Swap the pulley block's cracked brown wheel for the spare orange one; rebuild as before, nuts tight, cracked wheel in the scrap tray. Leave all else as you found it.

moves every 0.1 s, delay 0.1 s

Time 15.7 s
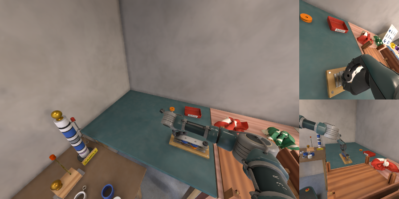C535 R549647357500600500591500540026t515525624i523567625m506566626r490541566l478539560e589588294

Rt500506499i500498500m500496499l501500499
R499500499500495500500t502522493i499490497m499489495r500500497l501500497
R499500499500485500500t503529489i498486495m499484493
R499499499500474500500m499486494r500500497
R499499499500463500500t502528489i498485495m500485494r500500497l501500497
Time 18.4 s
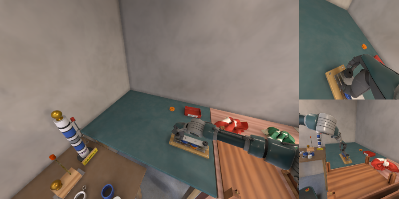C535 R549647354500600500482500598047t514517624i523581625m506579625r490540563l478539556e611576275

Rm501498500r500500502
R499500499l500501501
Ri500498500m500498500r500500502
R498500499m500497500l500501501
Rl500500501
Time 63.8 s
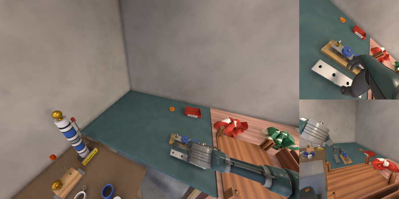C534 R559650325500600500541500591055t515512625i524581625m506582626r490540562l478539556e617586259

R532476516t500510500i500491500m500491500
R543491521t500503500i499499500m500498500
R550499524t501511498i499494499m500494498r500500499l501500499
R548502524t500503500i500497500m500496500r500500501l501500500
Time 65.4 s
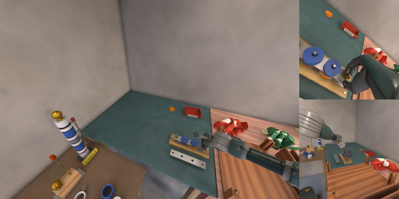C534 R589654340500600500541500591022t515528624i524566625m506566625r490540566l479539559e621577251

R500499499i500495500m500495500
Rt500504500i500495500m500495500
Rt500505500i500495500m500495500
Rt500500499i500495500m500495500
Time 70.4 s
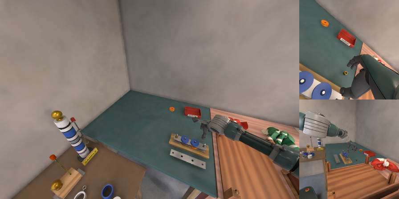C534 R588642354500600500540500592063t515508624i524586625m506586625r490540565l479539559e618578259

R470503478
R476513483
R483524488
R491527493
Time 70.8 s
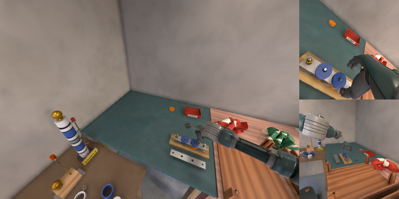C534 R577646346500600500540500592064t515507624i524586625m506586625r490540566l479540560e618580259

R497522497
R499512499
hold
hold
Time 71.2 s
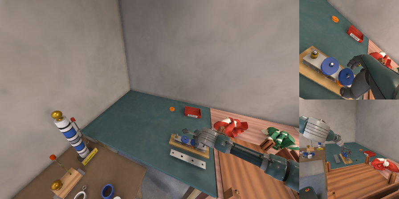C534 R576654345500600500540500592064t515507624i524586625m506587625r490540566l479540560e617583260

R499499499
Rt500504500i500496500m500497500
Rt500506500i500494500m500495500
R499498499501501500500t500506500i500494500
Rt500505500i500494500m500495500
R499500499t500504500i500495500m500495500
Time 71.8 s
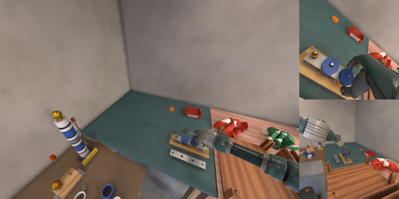C534 R576654345500600500540500591055t515512624i524581625m506582625r490540566l479540560e617583260

Rt500504500i500495500m500495500
Rt500504500i500495500m500495500
Rt500499500i500501500m500495500
Rt500501500i499500500m501500500
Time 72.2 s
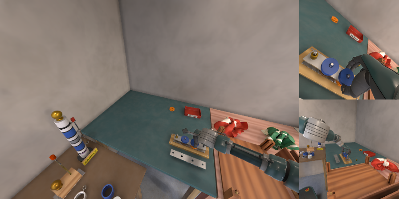C534 R576654345500600500541500591047t515515624i524576625m506577625r490540566l479540560e617584260

Rt501507499i499497500m500498499l500500499
Rt501515498i499493499m500495498r500500497l500500497
Rt501518497i499491499m500492498
Rr500500497
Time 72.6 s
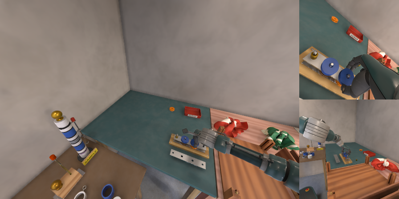C534 R576654345500600500541500591045t515516624i523576625m506576625r490540565l479540559e617584260

Rt501517497i499491499m500491498r500500497l501501498
R499498499l501501498
R499496499r500500497l501501498
R500493499r500500497l500500498
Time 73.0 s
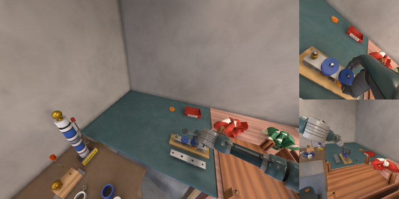C534 R576654345500600500541500591044t515517624i523576625m506576625r490540561l479540555e617584260

R499488499
R499484499r500501497l500500498
R499481499
R500480501
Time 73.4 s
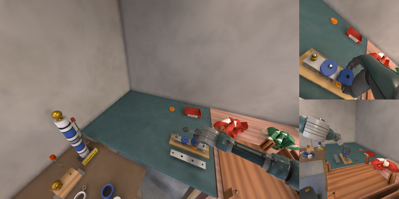C534 R576649345500600500541500591044t515517624i523576625m506576625r491540558l479540553e617582259

R505481508r499501499l500501499e501491503
R511484519
R518490532
R522497541r500502499l500500499
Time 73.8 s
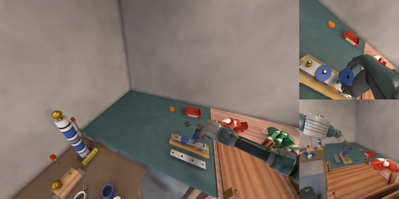C534 R578642349500600501541500591044t515517624i523576625m506576625r490542557l478541552e618579261

R524504544500500500500
R522513539
R513529524
R505542509
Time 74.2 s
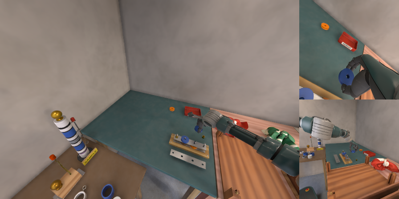C535 R588643366499600500541501591044t515517624i523576625m506576625r490543556l478541551e613582269

R500545500e491515507
R499538498
R499527499
R499519498
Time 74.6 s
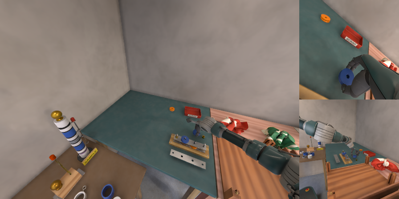C535 R590660369500600500541500591044t515517624i523576625m506576625r490543556l478541551e609588272

R499509499
hold
hold
Rt501513498i500493499m500494499
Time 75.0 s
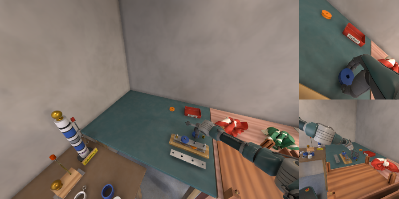C534 R590665369500600501541500591044t515516624i523576625m506576625r490543556l478541551e608590272

R499500498t500504500i500498500m500498500
Rt500499500i500501500m500501500
Rt500499500m500501500
Rt500499500i500502500m500502500
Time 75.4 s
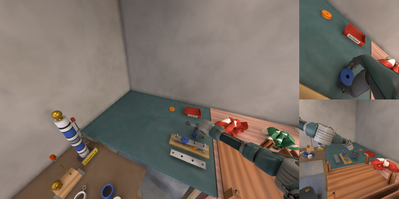C534 R590665369500600501541500591046t515515624i524576625m506576625r490543556l478541551e608590272

R499498499t500498500i500503500m500502500
R499491499t500495500i500507500m500506500r500499501l500499501
R499482499t500493500i500507500m500507500r500499502l501498503
R499474499t500496500r500498506l501498505
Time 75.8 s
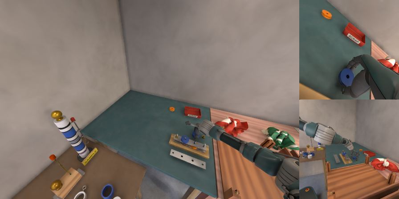C535 R590664369500600500541500591052t515513624i524580625m506579625r490543556l478541551e609590272

R499468499r500499504
R499460499r500499507
R496456497t500499500i500501500m500502500r500499505l500500502
R483465489
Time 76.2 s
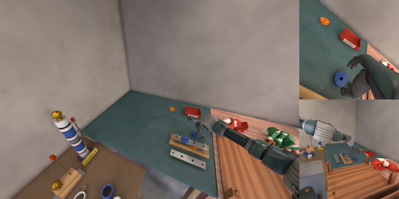C535 R590652369500600500541500591061t515509624i524585625m506585625r490541561l479539556e611585270

R467480479i500501500l500500502
R459492474r500500501e501498499
R457498473l500500502e499501501
R457501473e497504503
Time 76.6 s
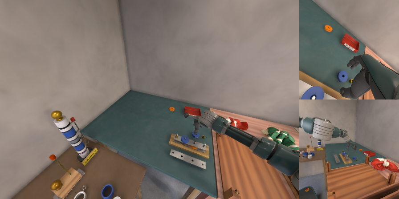C535 R579642362500600501541500591063t515508624i524586625m506586625r490540566l478539558e613582269

R459505474e495507505
R471515481
R484525489
R494526495
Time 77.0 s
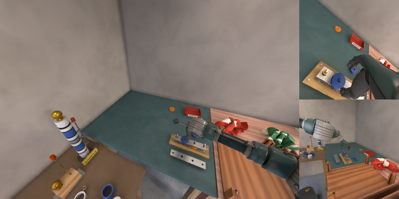C534 R563645353500600501541500591063t515508624i524586625m506586625r490540566l478539559e611585271

R498520499
R499511499
hold
hold
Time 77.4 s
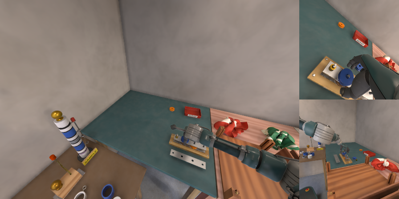C535 R562654352500600500541500591063t515508624i524586625m506586625r490540566l478539559e610589271

R499499499
Rt500504500i500497500m500497500
R499500499t500506500i500495500m500495500
R499501499m500495500
R499500499t500505500i500495500m500495500
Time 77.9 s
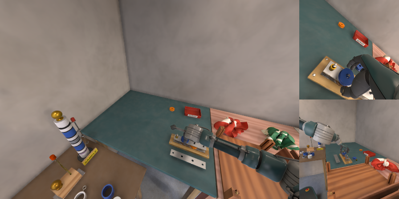C535 R562654352500600500541500591056t515512624i524582625m506583625r490540566l478539559e610589271

Rt500504500i500495500m500495500
Rt500504500i500495500m500495500
Rt500504500i500495500m500495500
Rt500499500i500499500m500495500
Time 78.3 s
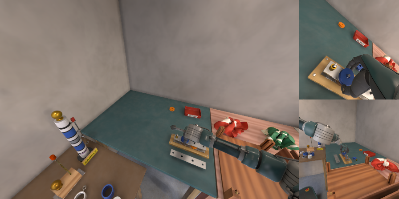C535 R562654352500600500541500591047t515515624i524577626m506578625r490540566l478539559e610589271

Rt501504500i500498500m500499500
Rt501511499i499495499m500496499r500500498l501500498
Rt501518497i499492499m500494498r500500497
Rt501518497m500493498l501501497
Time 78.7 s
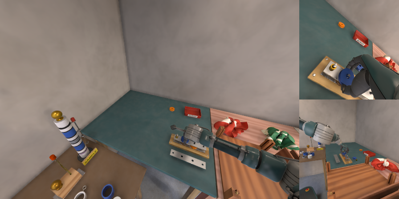C535 R562654352500600500541500591045t515516624i524576625m506577625r490540565l479539558e610589271

Rt501518497i499490499m500491498r500500497
Rr500500497l501501498
Ri499490498l500500498
R499496499r500500497l500500498
R499493499
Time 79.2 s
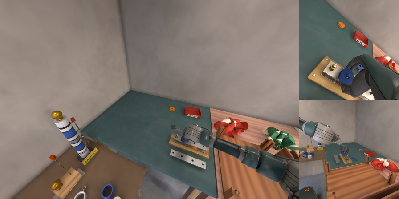C535 R562654352500600500541500591044t515517624i524576626m506576625r490540561l479540555e610589271

R499488499t501518497r500500497l500501498
R499484499
R499480500
R499479501r499501498l500501498
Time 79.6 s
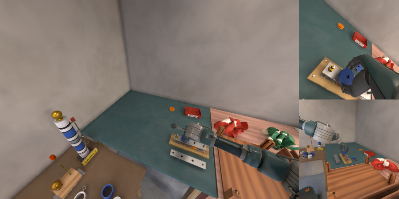C535 R562650351500600500541500591044t515517624i524576625m506576625r491540558l479541553e610588271

R498481508
R497484517
R496490531r500502499e487499521
R495496542e481501527
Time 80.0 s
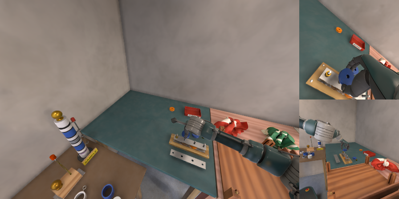C534 R561642355500600500541500591044t515517624i524576625m506576625r490541556l478542551e610586273

R494499548e476503530
R494502546
R495511540
R497523531
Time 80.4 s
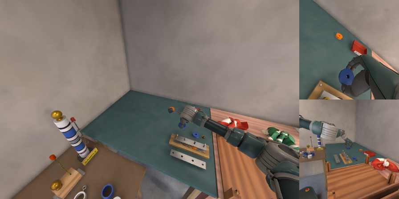C535 R559641374499600499541501591044t515517624i524576625m506576625r490543556l478542551e600587285

R498535517
R499541505
R499539498
R499532497e493511500
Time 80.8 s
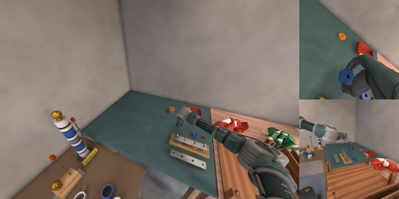C535 R559654383500600500541501591044t515517624i524576625m506576625r490543556l478542551e592593289

R499523498
R499516499
R499508499
hold
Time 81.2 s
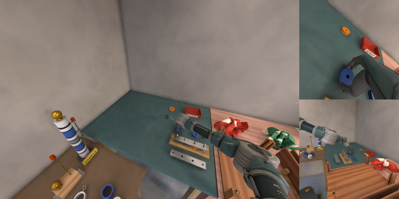C535 R559665383500600500541500591044t515517624i524576625m506576625r490543556l478542551e590596289

hold
Rt501514498i499493499m500493498
Rt500505500i500498500m500498500
Rt500499500i500501500m500501500
Rt500499500i500501500
R500500498t500498500i500502500m500502500
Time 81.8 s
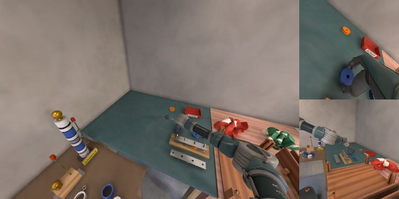C535 R559665383500600500541500591046t514515625i524576625m506577625r490543556l478542551e590597290

R500498499t500498500i500502500m500502500
R499490499t500495500i500506500m500506500r500499501l500499501
R499481499t500494500i500507500m500507500r500497503
R499472499r500498506l501498505
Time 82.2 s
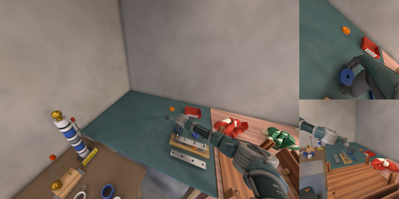C535 R559664383500600500541500591052t514513624i524579625m506580625r490542556l478542551e590596289

R499466499l501499504
R498458497t501499500r500500503l501498504
R496454492t501503500i500497500m500497500r500500505l500499505e511481499
R491466475t501509500i500491500m500491500e515485493
